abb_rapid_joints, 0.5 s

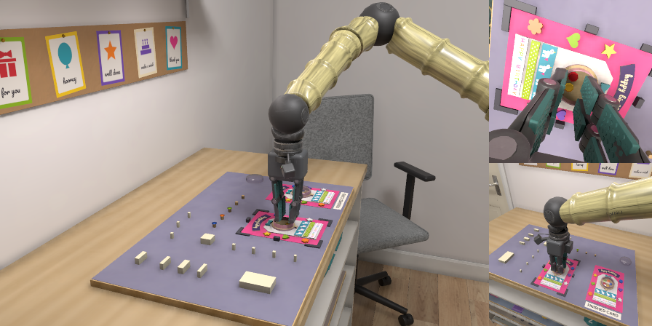R joints 120 23 61 111 113 67 -13, 642 33 56, -1 0 -100, 100 -2 -1, 20. Torso joints 540. Camera 395 978 498, 33 -89 -31, -94 -35 -1
MoveAbsJ [120.4,22.8,61.4,110.6,112.8,67.3,-13.1], vmax, fine, tool0;
g_MoveTo 19.9;
Set_torso [540.3];

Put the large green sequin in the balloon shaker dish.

MoveAbsJ [119.3,23.5,61.8,102.6,114.4,70.7,-21.0], vmax, fine, tool0;
g_MoveTo 25.3;
